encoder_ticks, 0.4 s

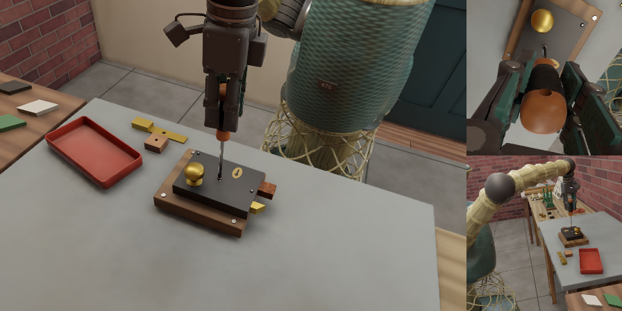R joints 133 27 66 91 -53 -88 -53, 733 -56 217, 1 1 -100, -95 -30 -1, 30. Torso joints 434. Camera 1107 143 540, -65 -30 -70, -49 87 8
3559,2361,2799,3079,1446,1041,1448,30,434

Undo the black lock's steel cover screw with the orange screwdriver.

3490,2381,2895,3081,1382,985,895,1,434
